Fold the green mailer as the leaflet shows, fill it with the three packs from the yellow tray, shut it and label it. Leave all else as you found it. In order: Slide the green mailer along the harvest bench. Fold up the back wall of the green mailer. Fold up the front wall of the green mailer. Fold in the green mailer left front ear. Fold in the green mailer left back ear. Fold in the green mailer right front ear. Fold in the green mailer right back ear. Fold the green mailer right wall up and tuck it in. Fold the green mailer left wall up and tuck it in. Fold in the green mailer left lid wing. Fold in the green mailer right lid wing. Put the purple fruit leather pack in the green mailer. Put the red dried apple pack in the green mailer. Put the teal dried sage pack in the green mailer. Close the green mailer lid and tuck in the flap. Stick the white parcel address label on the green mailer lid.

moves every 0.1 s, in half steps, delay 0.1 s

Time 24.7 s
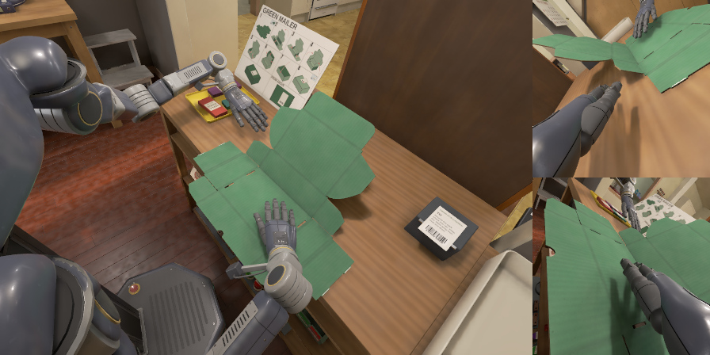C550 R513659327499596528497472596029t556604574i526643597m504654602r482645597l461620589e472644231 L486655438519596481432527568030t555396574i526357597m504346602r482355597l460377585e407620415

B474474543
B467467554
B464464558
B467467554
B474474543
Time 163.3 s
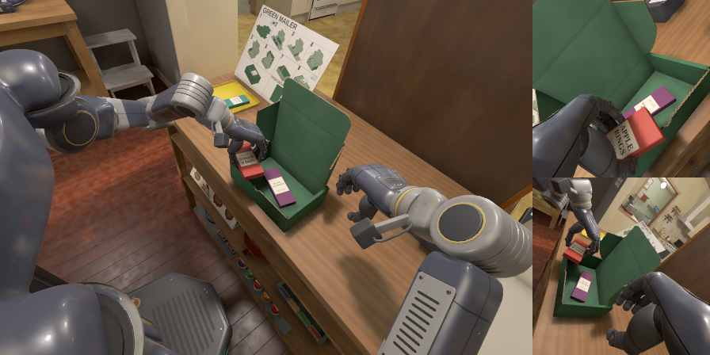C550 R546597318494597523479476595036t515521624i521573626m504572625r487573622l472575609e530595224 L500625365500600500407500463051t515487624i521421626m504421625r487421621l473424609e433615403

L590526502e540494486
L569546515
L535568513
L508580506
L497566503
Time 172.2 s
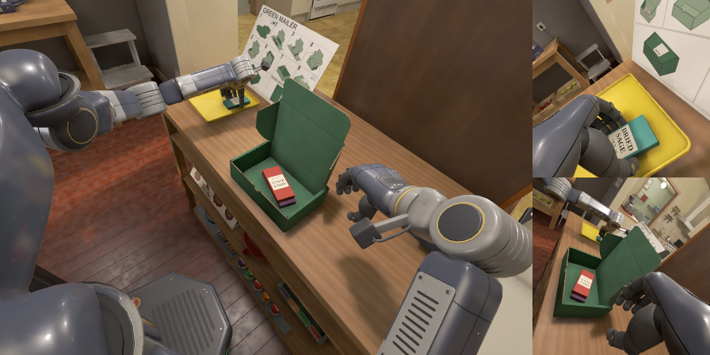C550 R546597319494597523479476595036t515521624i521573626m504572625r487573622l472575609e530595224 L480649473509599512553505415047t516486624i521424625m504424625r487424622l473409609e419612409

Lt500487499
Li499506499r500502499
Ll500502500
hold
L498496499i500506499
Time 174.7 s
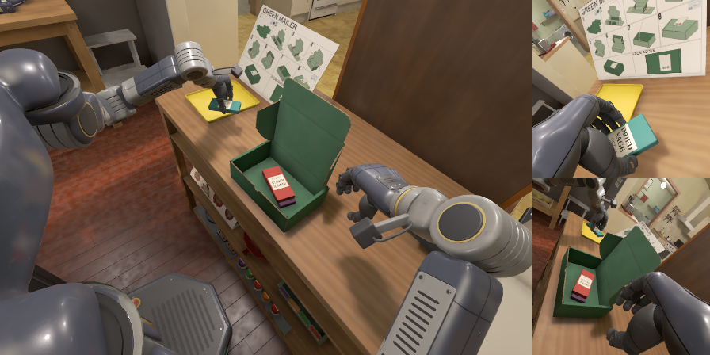C550 R546597319494597523479476595036t515521624i521573626m504572625r487573622l472575609e530595224 L474624423515599502474506404045t515484624i521424625m504424625r487424621l473419609e392618404

L488498376498560501500e472522477
L501498377498558501500e492514488
L521498379498556499500e517506501
L548500388498550501500e554500520
L570502398498544501500l500501500e585488527
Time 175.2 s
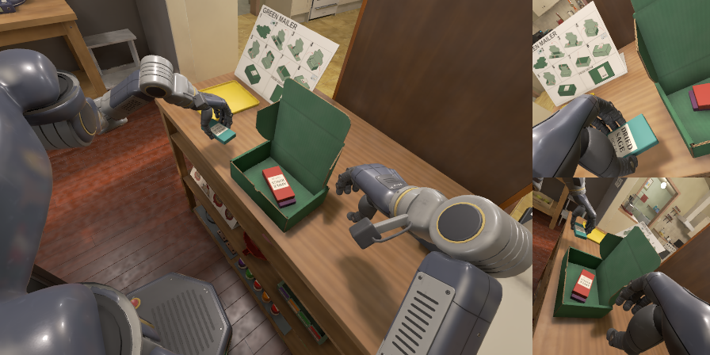C550 R546597319494597523479476595036t515521624i521573626m504572625r487573622l472575609e530595224 L475624390514599495429506430045t515484624i521424625m504424625r487424621l473421609e394621403

L583504407498540501500e599482525
L586504410498536499500e603482515
L591504421499532498500e604482505
L598504436499530498500l500502500e599480496
L608506470499518498500e584480494
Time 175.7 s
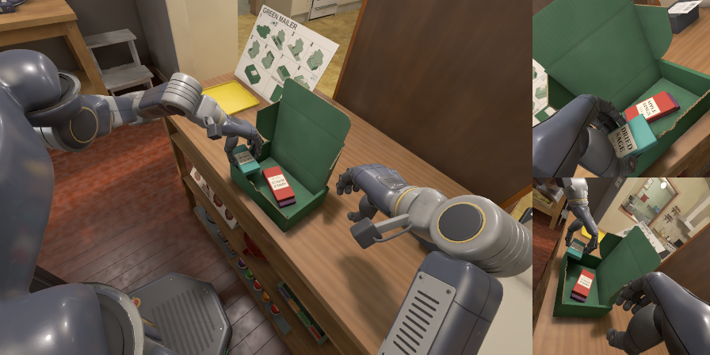C550 R546597319494597523479476595036t515521624i521573626m504572625r487573622l472575609e530595224 L499625366510599490409505459045t515484624i521424625m504424625r487424621l472422609e422615406

L608514506499506498500e566484491
L574544518e525510486
L531574512e486538481
L506570507e472540483
L497548503
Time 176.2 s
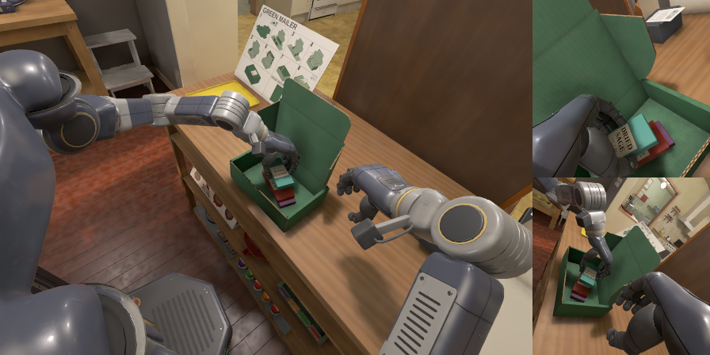C550 R546597319494597523479476595036t515521624i521573626m504572625r487573622l472575609e530595224 L519637365509599489407505465045t515484624i521424625m504424625r487424621l472423609e428618403

L496524501
L499508502500500500500
hold
L498498501
Lt500491499i500505500l500501500
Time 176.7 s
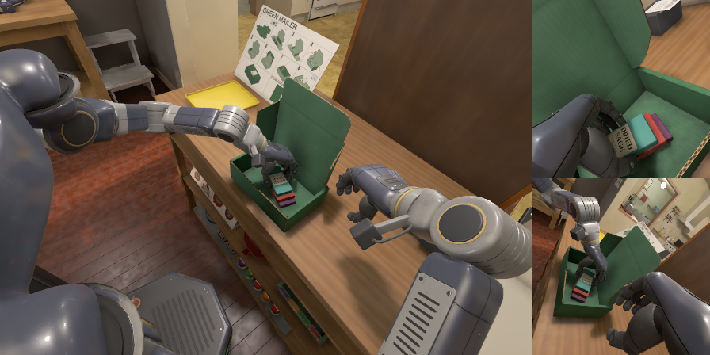C550 R546597318494597524479476595036t515521624i521573626m504572625r487573622l472575609e530595224 L519641366510599489407505465045t515484624i521424625m504424625r487424621l472423609e426620402

Lt500497500i500502500m500501500r500501500
Lt500501500i500499500m500499500r500499500l500499500
Lt500502500i500498500m500498500r500498500l500497500
Lt500503500i500497500m500497500r500496500l500495500
Lt500504500i500496500m500496500r500495500l500495500
Lt500504500i500494500m500494500r500493500l501494500
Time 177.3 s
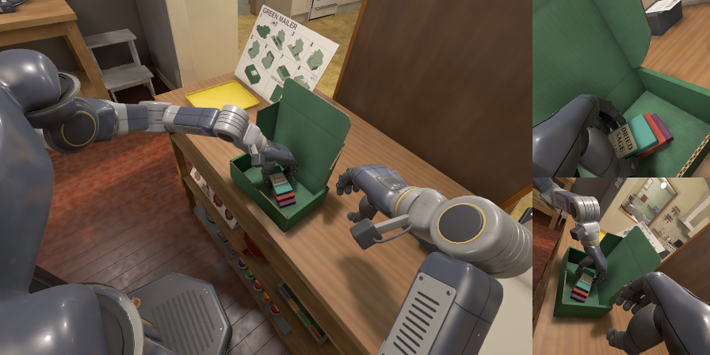C550 R546597318494597523479476595036t515521624i521573626m504572625r487573622l472575609e530595224 L519641366510599489407505465053t515488624i521421625m504421625r487420621l472419609e426620402

Ll501496500
Ll500497500
Ll500498500
hold
Ll500499500
L498494501
L498456501
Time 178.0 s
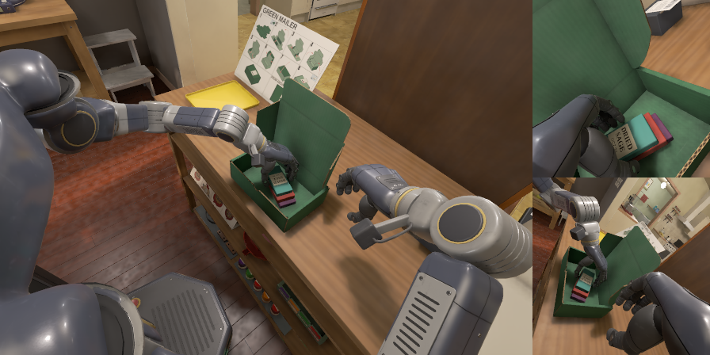C550 R546597318494597523479476595036t515521624i521573626m504572625r487573622l472575609e530595224 L519641366510599489407505465060t515491624i521416625m504416625r487415621l473413609e426620402

L494414495
L468414476e526458517
L436438459e506474515
L414456478503504497500e471492515
L402464508505510496500e434502517
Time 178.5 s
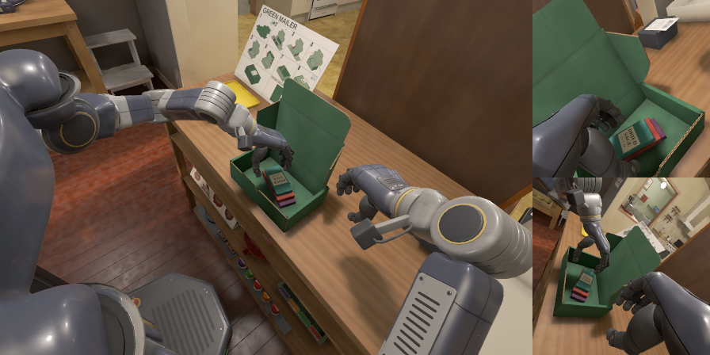C550 R546598318494597524479476595036t515521624i521573626m504572625r487573622l472575609e530595224 L507623360511599490406507466060t515491624i521416625m504416625r487415621l473413609e428613406

L403468537505514496500e405508516
L408468554507516496500e386510511
L416460560509518495500
L424446560508520493500
L444426552508520493500
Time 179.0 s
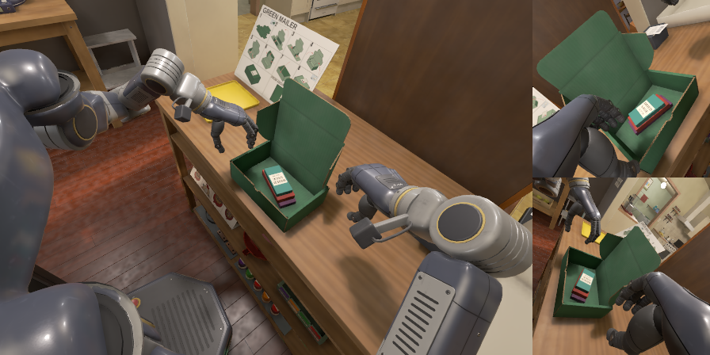C550 R546597319494597524479476595036t515521624i521573626m504572625r487573622l472575609e530595224 L484612374515599495403514481060t515491624i521416625m504416625r487415621l473413609e401614408

L465408544510518493500
L477400540510518493500
L482402537508518493500e497438524
L488436522505512496500
L493476506
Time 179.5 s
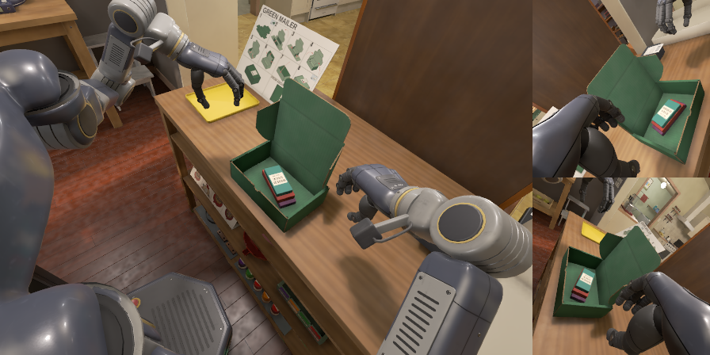C550 R546597319494597523479476595036t515521624i521573626m504572625r487573622l472575609e530595224 L477588385521598500402521498060t515491624i521416625m504416625r487415621l473413609e397601413

hold
hold
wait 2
L498502501
hold
hold
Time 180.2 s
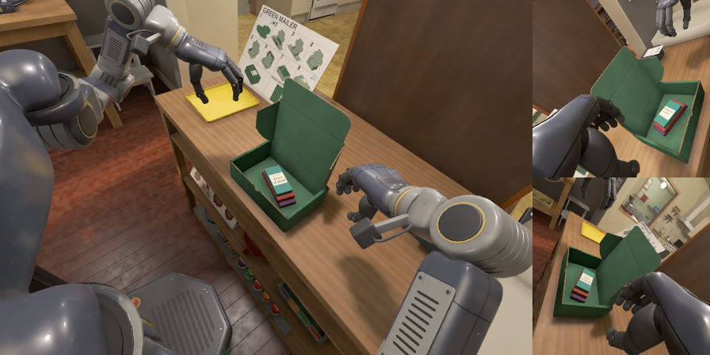C550 R546597319494597523479476595036t515521624i521573626m504572625r487573622l472575609e530595224 L477588385521598500402521498060t515491624i521416625m504416625r487415621l473413609e397601413

L498500499
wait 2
Rt503501500i500503500
Rt525511499i501519500m500511502r500504500
Rt546533488i503542493m500539502r499519502l497508499
Rt548552471i505558478m500559492r497540497l493523494
Rt524562458i504545477m501559480r496554485l490539483
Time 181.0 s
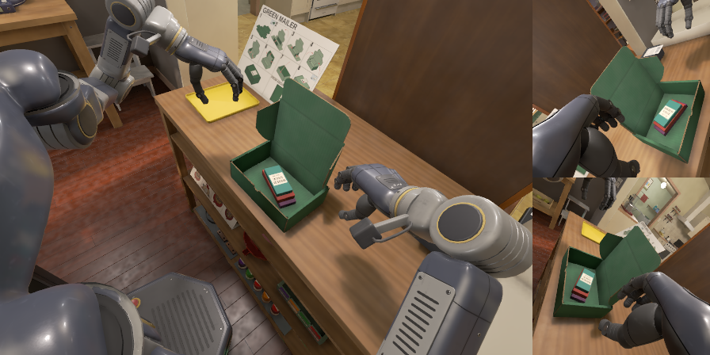C550 R546597319494597523479476595046t552541620i523604623m504599629r487586624l471580609e530595224 L477588385521598500402521498060t515491624i521416625m504416625r487415621l473413609e397601413

Rt496553460m501537480r497544480l491537479
Ri501508493r498525484l495522484
Rt492512490i501506494m500510491r499510492l498510491
Rt493504499i500505494m500507493r499507493
R506508484509500502500i500503496r500506494 L501502504502508493500t500507500i500492500m500492500r500493500l500494499
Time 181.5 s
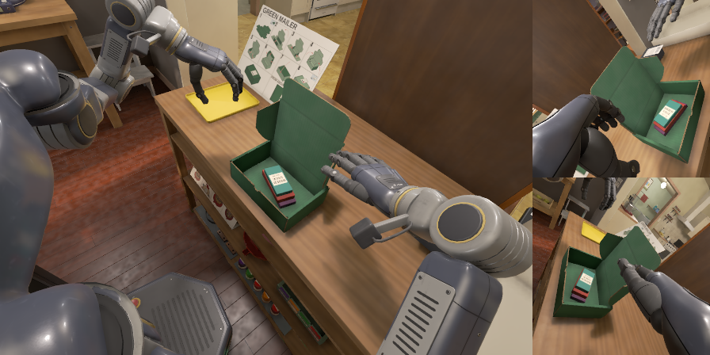C550 R546597319494597523479476595029t560602574i527642599m505651605r483639603l460622586e530595224 L477588385521598500402521498060t515491624i521416625m504416625r487415621l473413609e397601413

R522526454531498507500t496501500i500502497l500501498 L508506514504524478500t500512500i500487500m500487500r500487500l500489497
R523520460545496510500t501500500i500502497r500502498l500501498 L514510521506536465500
R506486513538492510500t500500499l500500499 L516514520507540460500l500496498
R488454566527488507500l500500501e519502544 L518514524507540460500
R478442594518488505500t499501500e534480559 L517516530510540462500
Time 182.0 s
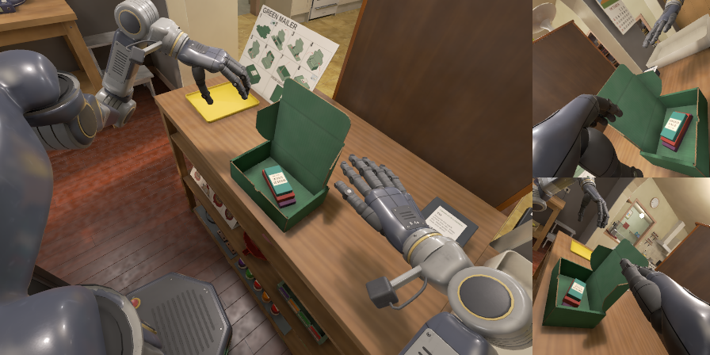C550 R549597317486586550477449583029t556604574i526641600m505653602r483644598l460623584e525609225 L482590389545589495414545526084t515503624i521403626m504403625r487403621l473404607e397624401

R479454604511490503500e535476569 L513514523507532469500
R485478611509492502500e531480576 L505506509504516484500
R490498614507494502500e524486581
R492510615505496503500e517488587
R495516602504498501500e508494577
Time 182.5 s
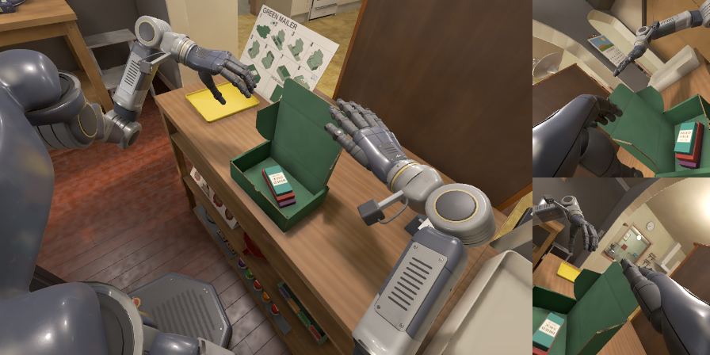C550 R545590348479580556472440575028t556604574i526641600m505654602r482645598l460623585e533604246 L485592393559580489430557542085t515503624i521403626m504403625r487402621l473406607e399630396

R494524571e501502554
R492528538502500499500
R493526511
R489522491503500497500 L499498496
R481516478505500494500
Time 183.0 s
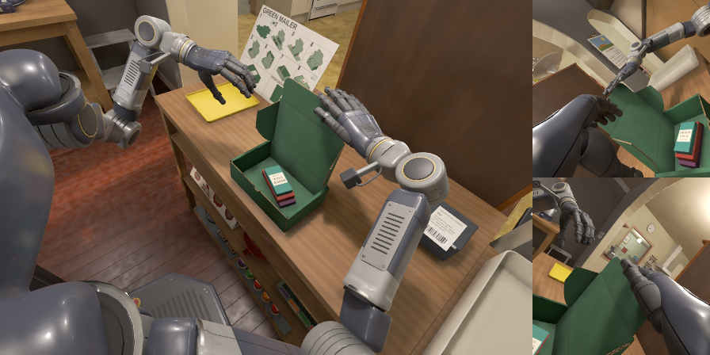C550 R543597362478579557472439574028t556604574i526641600m505654602r482645598l460623585e532607253 L485592393559580489430557542085t515503624i521403626m504403625r487402621l473406607e399630396

R476514476507500494500
R474514474510500491500
R472518475509500487500
R474524476507500488500e480530468
R479532477505500488500m500498502
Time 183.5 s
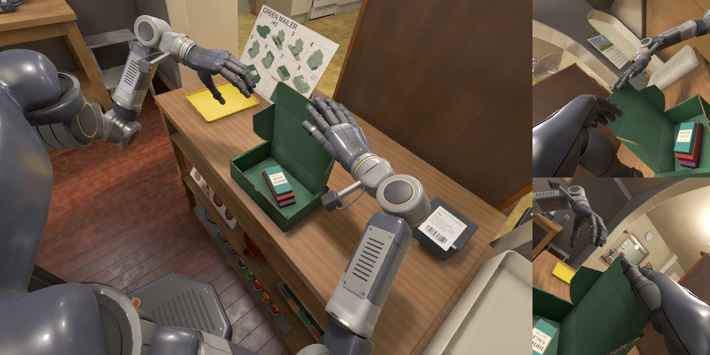C550 R536600356486576564466436569029t556604574i526641600m505655600r482646595l460623585e527616245 L485592393559580489430557542085t515503624i521403626m504403625r487402621l473406607e399629396

R482538480504500486500m500497503
R487546483500500487500m499496505r500498503
R492552486497502490500m499497504r500498503
R497556484493502492500r501496505
R503544480492502494500m498495506r501496506
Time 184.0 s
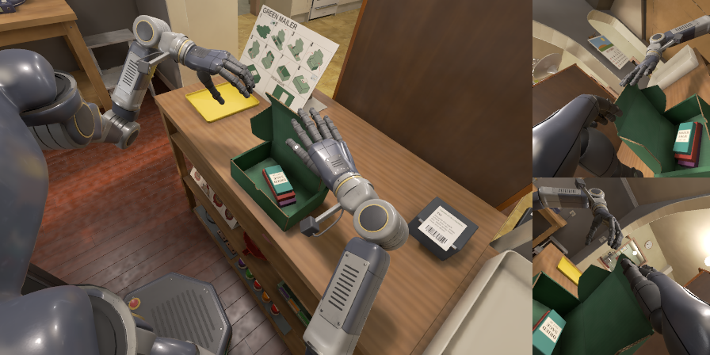C550 R532607351496574568458437566030t556604574i526641600m505657598r482648593l460623585e521624239 L484592393559580489430557542085t515503624i521403626m504403625r487402621l473406607e399630396

R503530474490504495500m498494507r501496506
R504526472489506491500m498494508r500495506
R504528480488506487500m499494507r500495506
R512534490486508481500r500499500e504490484
R516536497489508476500m500493507e502492487
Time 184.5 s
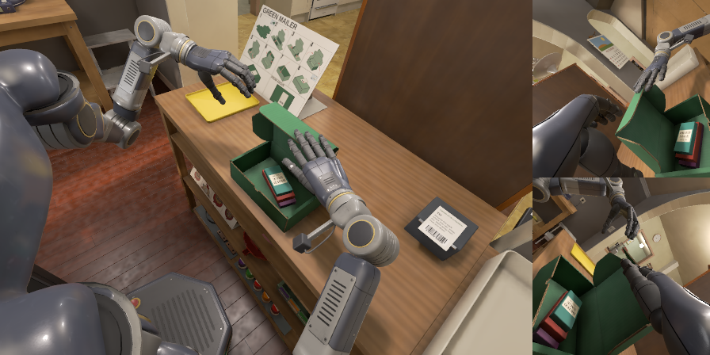C550 R533615345506578562455447572029t556604574i526641600m503655600r482643600l460623585e519624234 L485592393559580489430557542085t515503624i521403626m504403625r487402621l473406607e399629396

R520536503496510472500e493504492
R516530504499508475500r500500499
R509518502m501497504
R503498497m501497503
R503472495m501498502r501500499
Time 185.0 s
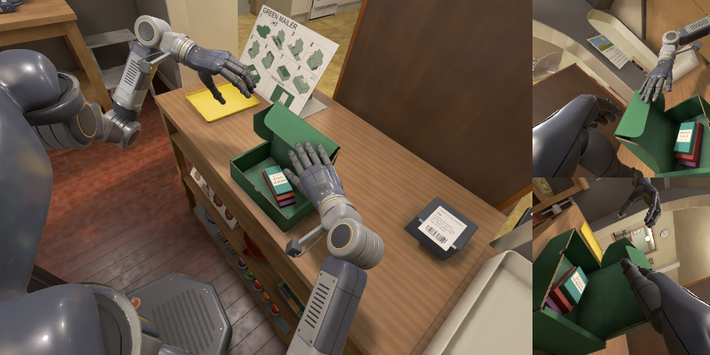C550 R537621346524577560451456575027t556604574i526641600m503651605r482644599l460623585e517626232 L485592393559580489430557542085t515503624i521403626m504403625r487402621l473406607e399629396

R503450489m501498502r501500498
R503440482497502503500m501499501r500502496
R508440462495504510500m501499501e525458484
R516450433490506524500m501500500e515460466
R523460410485508534500m500501499e504466457
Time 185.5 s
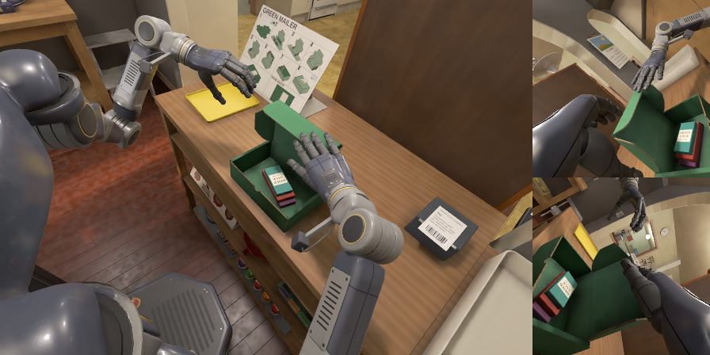C550 R539607340520580557455456578027t556604574i526641600m505651605r483642601l460623585e522617228 L485593393559580489430557542085t515503624i521403626m504403625r487402621l473406607e399630396

R527464402484508538500m500502498e500468458
R529466400485508540500m499502498e498468459
R529468400485508540500e498466459
R522474420486508531500m500501499
R509486460
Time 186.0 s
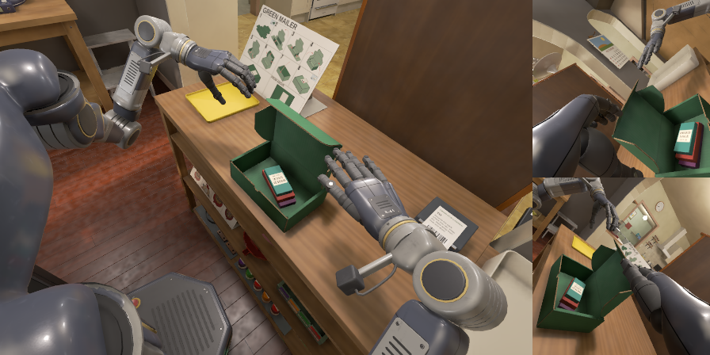C550 R546598311492590543479456587028t556604574i526641600m504653602r483642601l460623585e522608217 L485592393559580489430557542085t515503624i521403626m504403625r487402621l473406607e399630396

hold
R498500501
hold
hold
hold
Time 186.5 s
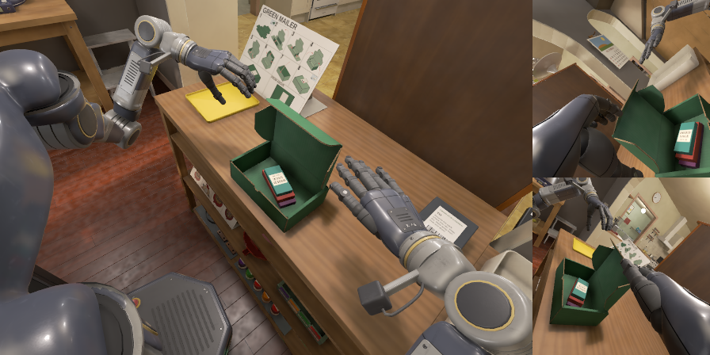C550 R546597310491590542480457588028t556604574i526641600m505653602r483642601l460623585e522608217 L485592393559580489430557542085t515503624i521403626m504403625r487402621l473406607e399629396

L498498499
L498498499
L498498499
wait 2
Rt502499501i501500500r499504495l500501499
Rt517484509i499492507m500495505r499503496
Rt522456527i497482515m499484513r501496504l501498503
Rt504428542i496475518m499472518r503481515l504494507
Rt463412541i496477513m500463517r504475516l508487513
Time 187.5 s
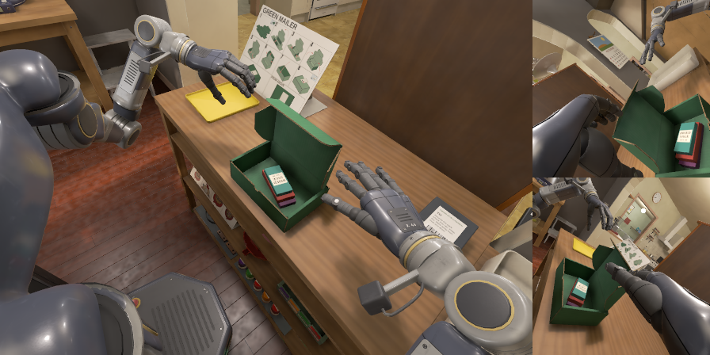C550 R546597310491590542480457588050t577564600i523621617m504637615r484634609l462621588e522608217 L485592393559580489430557542085t515503624i521403626m504403625r487402621l473406607e399629396

Rt440425523i498485507m500475509r503474512l509486512
Rt456456506m500485504
Rt476479497m500492501r501492502l503496503
Rt493492498l501498502
Rt494497499l501498502
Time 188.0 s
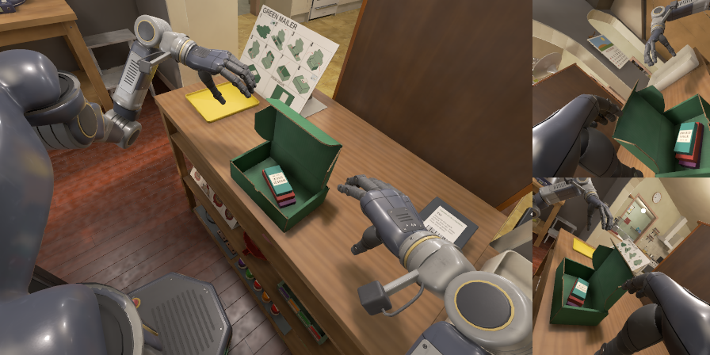C550 R546597310491590542480457588096t518488623i521606624m504607625r487607622l470607600e522608217 L485592393559580489430557542085t515503624i521403626m504403625r487402621l473406607e399629396

Rl502497502
R499492519504498499500t498504501i500491501m500495500r500495500l501494503 L510492505
R499474559515496494500 L534476523499502498500
R500462590522494489500t500504501m500495500r500496500 L559472529
R501462602523492487500t500506500m500495500r500496500l500499501e531492562 L574484511e540466530
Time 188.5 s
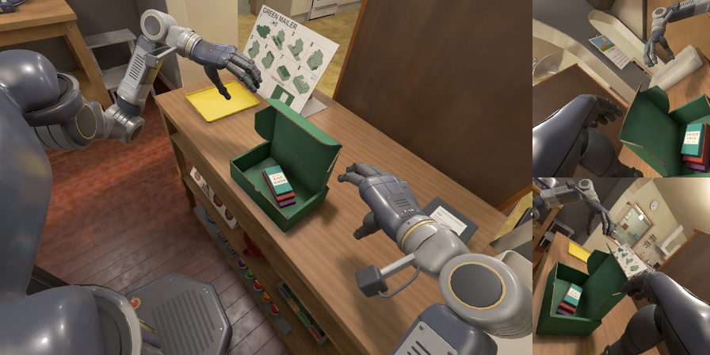C550 R546593321493586550475450583092t515492624i521597625m504601625r488602622l472601604e526608224 L492588397559580488430558543085t515503624i521403626m504403625r487402621l473406607e404624401

R497468603521494487500t500505501i500497501m500499500r500495500l501497502e529488564 L574500490502500499500
R491480603514496492500t500514502i500492501m500497500e524490568 L568510478
R485500596509498495500t500501500i500500501e517496566 L555522473
R481520585i500503500e510504553 L535534477
R478534565 L519534480
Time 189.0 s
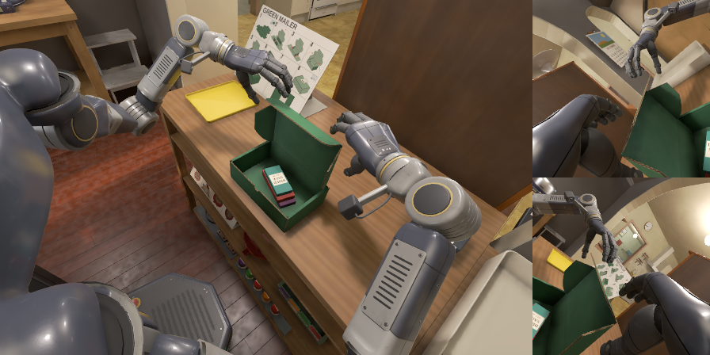C550 R544590349496580559468443576082t515499625i521596626m504597625r488597622l473598606e531606241 L509593392559580488430557543085t515503624i521403626m504403625r487402621l473406607e412623402

R479538542 L511526482
R480536523 L509516483
R482524516 L512512484
R482516510 L506510484
R479512494 L490510482
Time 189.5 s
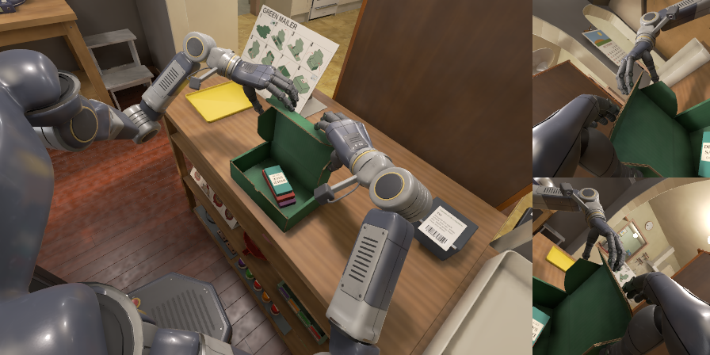C550 R539598357497580560469442576086t515496624i521597626m504597625r488597622l473598606e530610245 L512598388559580489430558543086t515504624i521403625m504403625r487402621l473406607e413627399

R476510482 L477512480
R475510478i500499500e491512478 L475510478i500501500
R475512478e489512476 L475512478
R472516477e486518479 L472516477i500502500
R472518475i500498500e483520478 L472518475
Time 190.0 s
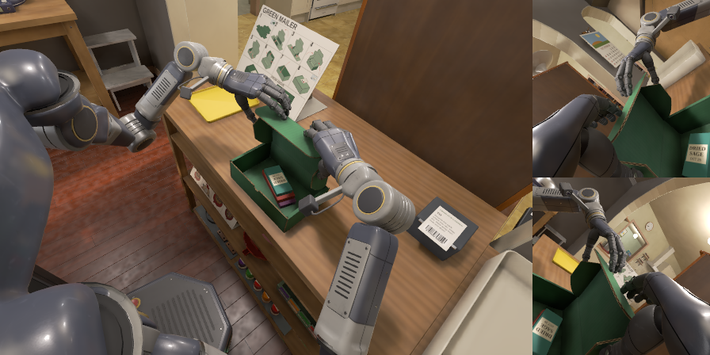C550 R532602351497580560469442575086t515496624i521598625m504597625r488597622l473598606e527615239 L505602382559580489431558543086t515504624i521402625m504403625r487402621l473406607e408633394

R472518475 L472518477
R472518477i500497500 L474518476i500503501
R473522479 L475522478
R475526478 L475526478t501499501
R475530478 L475530478i501503500m501501500
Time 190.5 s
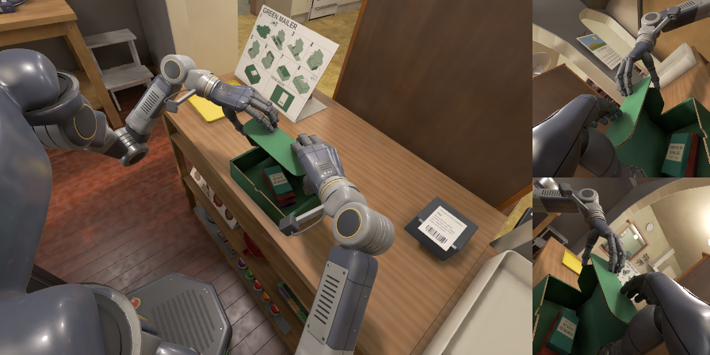C550 R526607345497580561469442575086t515496624i521597625m504599625r488597622l473598606e520622233 L499607376560579489431558543086t515504624i521403625m504401625r487402621l473406607e403640385

R475532480i500498501m500497501 L475534480t500499500
R478536482i500500501e475522478 L478536482t500501500i500501500r500502500l499498499e483524455
R483530486i500501500m499496501 L483530486t500500499i500499500m500503501r501500500l499497499
R491516492m499496501 L491514492
Rm499495501 L497504497i500499500m499504501r500499500
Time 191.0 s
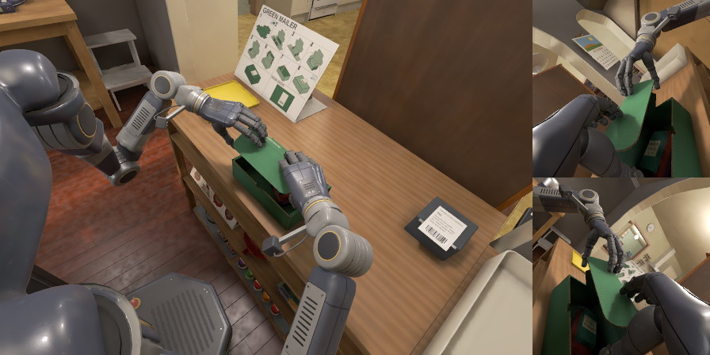C550 R520614341497580560469442575086t515497624i521596625m504599625r488597622l473598606e514627228 L494614372560579489431558543085t515503624i521404625m505401625r488403621l473404607e400646373

R500502500
hold
Rm500495500 L497494505t500493500i500505500m499501500r500505500l500504502
L489480512m499500500
L482456510t500493500i500505500m500499500r500505500l500504502
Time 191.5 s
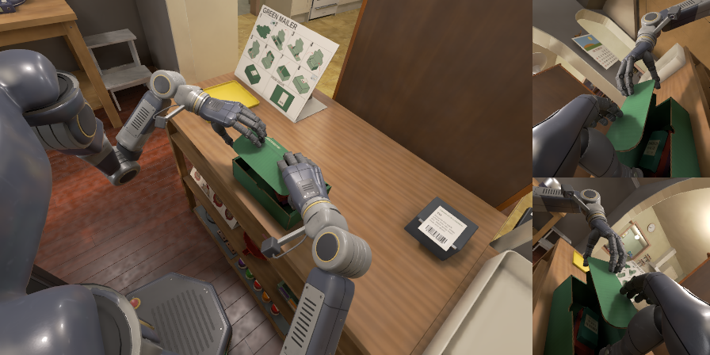C550 R520614341496580560469442575086t515497624i521596625m504598625r488597622l473598606e514627228 L493612373559580489431558543078t516498624i521408625m504403625r487406621l472406607e400645376

L479428498i500505500r500505500l500504502
Rm499495500 L489426484500490506500t500489500i500505500m500504500l500503501
L509450474497472518500t499499500i500502500m500502500
L526476469494458523500m500505500r500502500
L535496469493452525500m500505500r500501500
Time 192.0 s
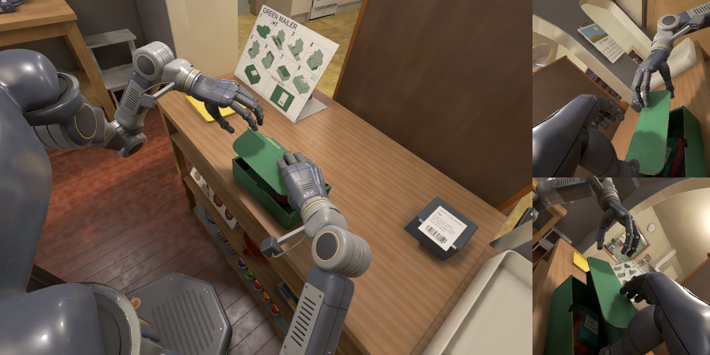C550 R520614341496580560468442575085t515497624i521596625m504597625r488597622l473598606e514627228 L493598370551586498418550528068t515492624i521413625m504405625r488411621l472410609e405630396

L537508470493452525500
Rm500495500 L538510472495452525500m500505500
L538510474495450526500e618410534
L540510474493450527500e624410511
Rm500494501 L536516475493454525500e604416498
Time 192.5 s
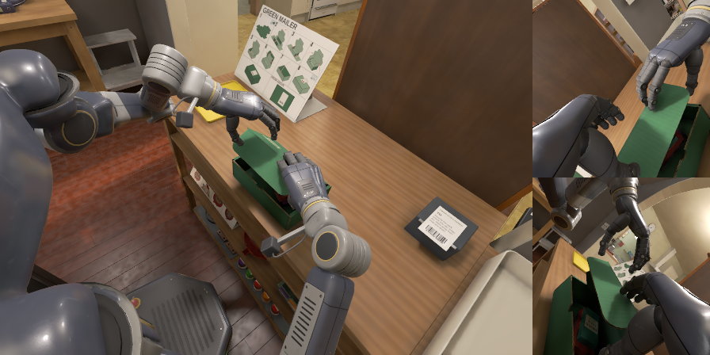C550 R520614341496580560468442575085t515497624i521596625m504597625r488597622l473598606e514627228 L503602363525596511405527484067t515494624i521412625m504412625r488412621l472410609e434608407

L530528481494462521500e568434497
L520536490494476516500e531458499
L510540497495490510500e499486504
R505494496 L502532501495498506500
R516482485 L499516502
